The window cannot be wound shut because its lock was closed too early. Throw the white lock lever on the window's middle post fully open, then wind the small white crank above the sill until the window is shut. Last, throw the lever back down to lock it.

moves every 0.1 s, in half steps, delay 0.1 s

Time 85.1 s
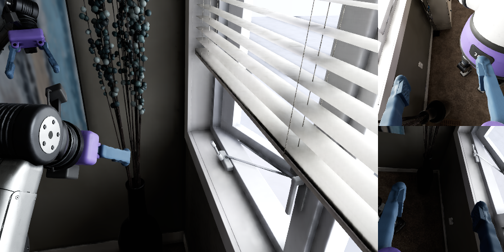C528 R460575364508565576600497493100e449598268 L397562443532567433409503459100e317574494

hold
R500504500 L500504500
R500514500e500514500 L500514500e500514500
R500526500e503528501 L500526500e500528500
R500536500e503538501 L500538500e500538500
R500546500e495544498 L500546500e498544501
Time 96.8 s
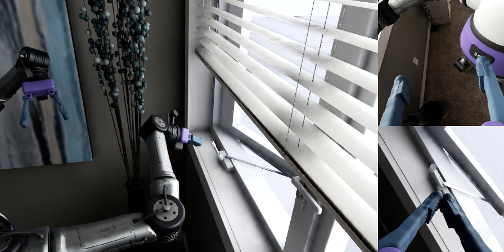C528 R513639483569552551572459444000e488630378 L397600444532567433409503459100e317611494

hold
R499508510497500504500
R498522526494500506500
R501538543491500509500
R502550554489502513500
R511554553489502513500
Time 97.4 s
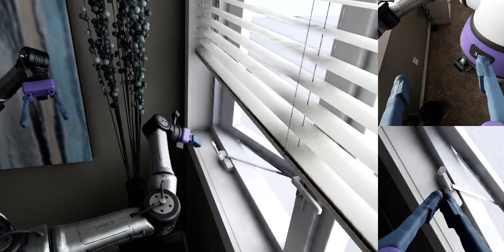C528 R513645490566558548574460446000e485630384 L397600443532567433409503459100e317611494

R522554547491500512500
R527550537
R529542528
R527524524505498497500
R525500525509496495500
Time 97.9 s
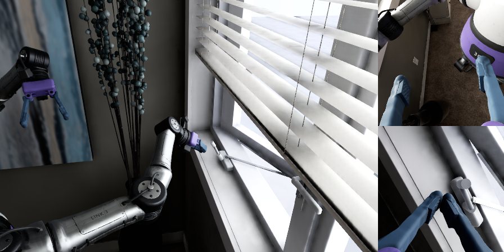C528 R519658501562565544577463448000e476631397 L397600444532567433409503459100e317611494

R531482527510494492500
R546470530513492491500
R561462519513494491500
R579454495510496492500
R584456465
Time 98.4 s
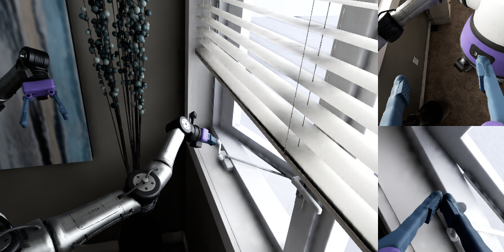C528 R530652507563556553577462448000e472629401 L397600444532567433409503459100e317611494

R576466435498502501500
R557482414490506508500
R534504397482510512500
R506522394478510514500
R474538403477512517500
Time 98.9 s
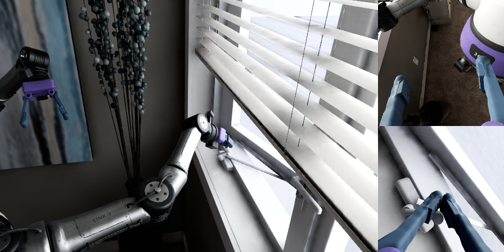C528 R542646489562563547577463448000e482626390 L397600444532567433409503459100e317611495

R453546423476512515500
R433556448478510514500
R424560478485506510500
R414552527
R423542563498498501500
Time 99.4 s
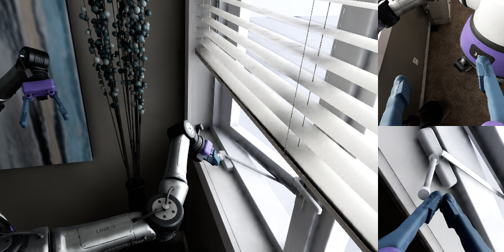C528 R527657477558575532577463447000e487630380 L397600443532567433409503459100e317611494

R442524589508494493500
R470506599515490490500
R499486601520488487500
R528468592524488485500
R550458571524488485500
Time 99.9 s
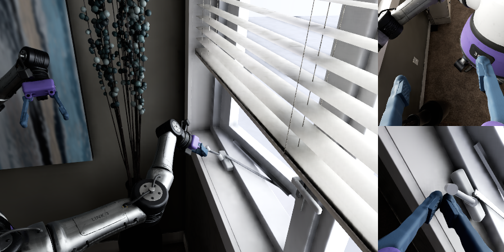C528 R520659499562566543577463448000e477632395 L397600443532567433409503459100e317611494

R571450541518490488500
R586446507513492491500
R585454472
R578464439500502500500
R561480416491506505500
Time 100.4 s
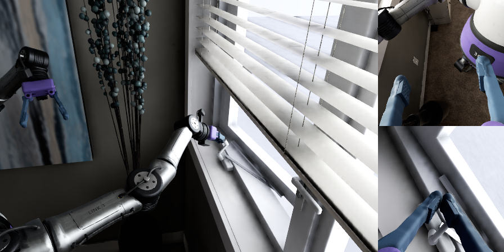C528 R537648503563555555577463449000e473626400 L396600443532567433409503459100e317611494

R539500396483508511500
R505524392476510515500
R475538400475512516500
R452546421476512515500
R435554444478512514500
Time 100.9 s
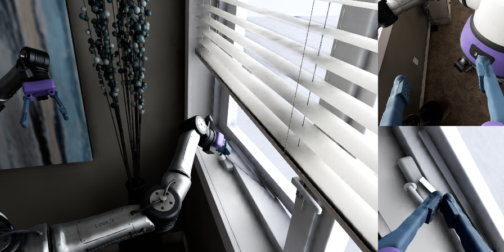C528 R538649481561569540577463448000e486627383 L397600444532567433409502459100e317611494

R425560475483508511500
R412554523
R420546558498498501500
R440528581504494495500
R463510591511492491500
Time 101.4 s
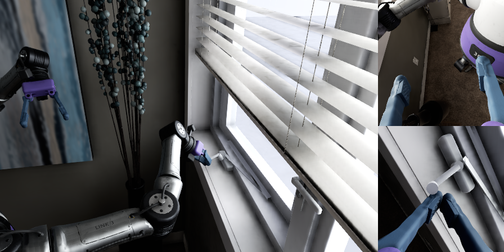C528 R520661483559574533576463447000e485631385 L397600443532567433409503459100e317611494

R488496586517490489500
R507484571517490489500
R513482552514492492500
R514484538511494494500
R515486524508496493500
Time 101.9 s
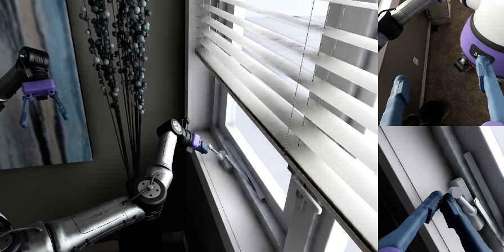C528 R520659501561564546577463448000e476631397 L397600443532567433409503459100e317611494

R512490514
R511492508504498498500
hold
R505498502
R503498501
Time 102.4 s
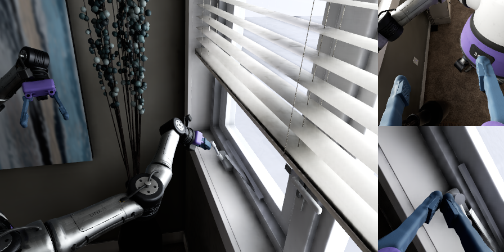C528 R523656504562561549577463448000e474630399 L397600443532567433409503459100e317611494

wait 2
R486484492498502501500
R470470482496502500510
R462456464491502496508
R466450446487502493512
R486448425485504490500
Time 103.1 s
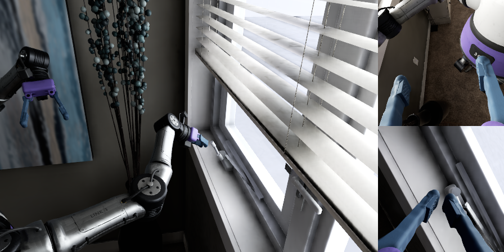C528 R517650500563562547576460449010e477628396 L397600443532567433409503459100e317611494

R506452408486504487512
R521456402486502487500
R529462399484502488505
R531464399484504488500
R531464399483504486503
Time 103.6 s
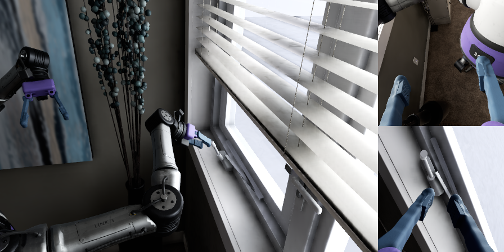C528 R519637477571559538570446453024e489623378 L397600443532567433409503459100e317611494

R528466398483502486500
R523466396483504486504
R520464395482504485500
R518464396482504485505
R517464395482504485500
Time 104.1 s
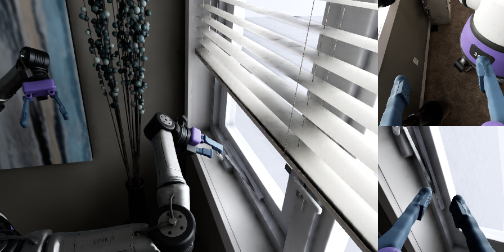C528 R526627449580553528560430460031e496619357 L397600443532567433409503459100e317611494

R516464396481504483503
R516464396481504483500
R517466395481504483500
R520466395481504483500
R523466396481504483500
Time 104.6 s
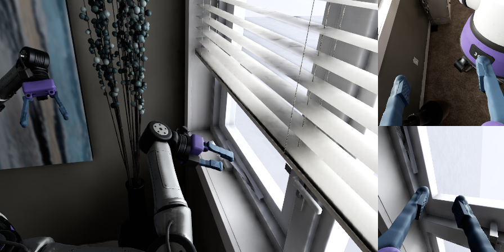C528 R530617420588543518547416471039e497617335 L397600444532567433409503459100e317611494

R526468399482504485500
R529466399482504485500
R529466399482504485500
R530466401484504484500
R532466400485504485500
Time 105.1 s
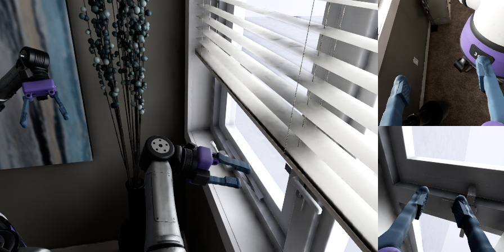C528 R538608392595531509532406485039e491618312 L397600444532567433409503459100e317611494

R533464402486502487500
R538464404486502487500e461518433
R547468410486502487500e464518442
R557478430488502486500e470512457
R564486451489502488494e482504476
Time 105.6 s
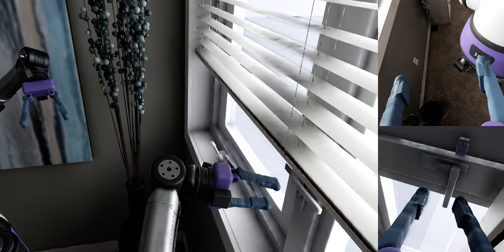C528 R548599366598519503519402498039e481622293 L397600444532567433409503459100e317612494

R566498475493502492500e498500496
R560504492498500496492e507498508
R547506502500500500500e509498511
R531506503e508498510
R515504503e506500506
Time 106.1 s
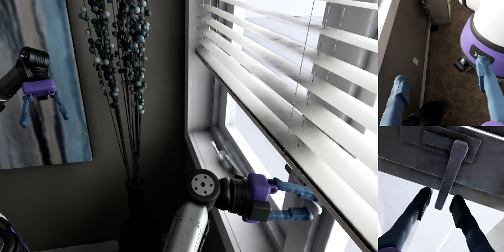C528 R564598359599514501514401503031e480622291 L397600443532567433409503459100e317611494

hold
hold
R498500501500500500477
hold
R500500500
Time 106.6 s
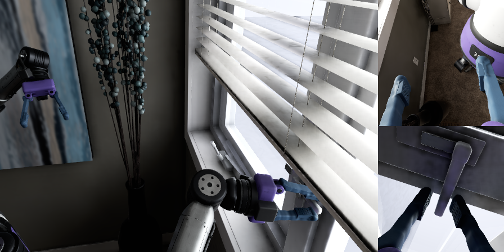C528 R566598359599514501514401503028e480622292 L397600444532567433409503459100e317612494

hold
hold
hold
R498516501516500505500
R497530504533500507500
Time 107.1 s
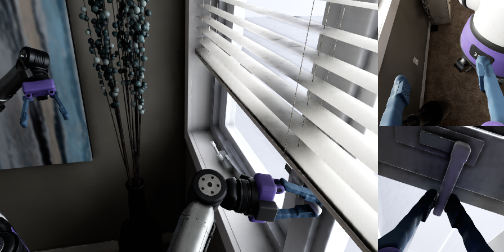C528 R566598359599513502513401501013e480622292 L397600444532567433409503459100e317612494

R497542511547500511500
R495550516555500513500
R494552526556498515500
R492552532557498517500
R491546537557498517500
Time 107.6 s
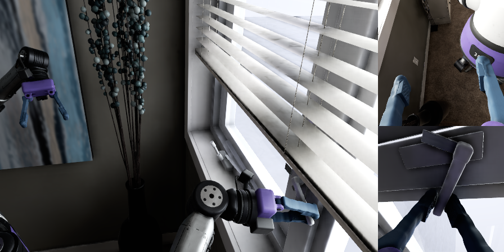C528 R566607362598520510522413455013e478623289 L396600443532567433409503459100e317612494

R491538542556498515500
R490532544556498515500
R489526547556496515500
R490520549555496513500
R489516550555496513500
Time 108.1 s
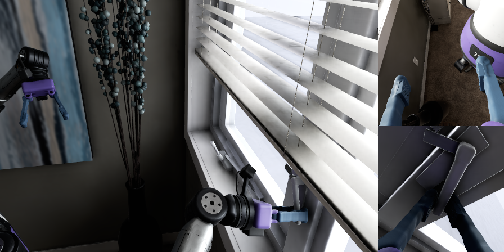C528 R564614370595523521530453417013e478623289 L397600443532567433409503459100e317612494

R489510550552496512500
R489504547549496510500
R491500542542494509500
R492498534531494506500
R492498527517496502500
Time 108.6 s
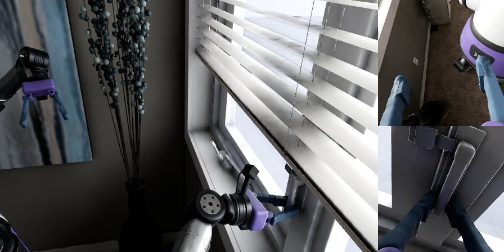C528 R563615377593520531532496405013e479624290 L397600443532567433409503459100e317612494

hold
R493498529
hold
R494498526503494501523
R494500515e497506499
R497500504500494500540e493510495
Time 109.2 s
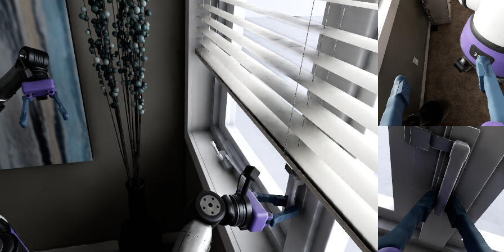C528 R563615377593519531532500405014e479624290 L397600443532567433409503459100e317612494

R496500493500496500540
R490498485500500500520
R468496483500500500500
R446488482
R426484474
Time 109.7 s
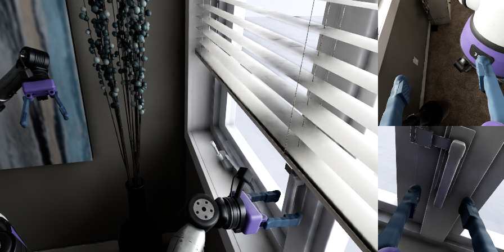C528 R557615375592519533534500406060e476626287 L397600444532567433409502459100e317611494

R417484470
R423484472
R436486476
R455490484
R472494490e491510496
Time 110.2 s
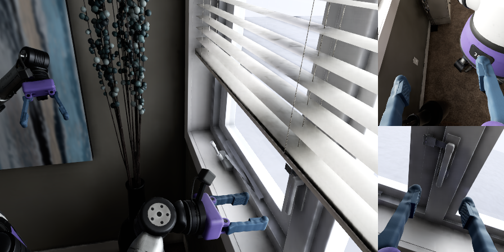C528 R538610368592519533534500406060e466629278 L397600444532567433409503459100e317611494

R486498496
R496500497
hold
hold
hold
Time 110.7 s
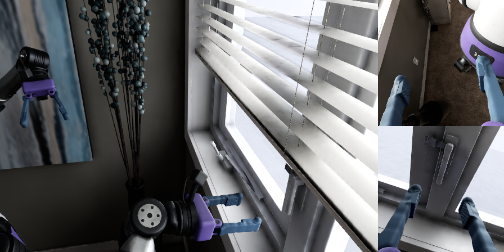C528 R535610367592519533534500406060e465630277 L397600443532567433409503459100e317611494

hold
hold
hold
hold
hold
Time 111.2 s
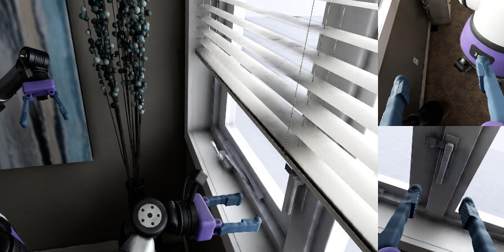C528 R535610367592519533534500406060e465630277 L397600443532567433409503459100e317611494

done
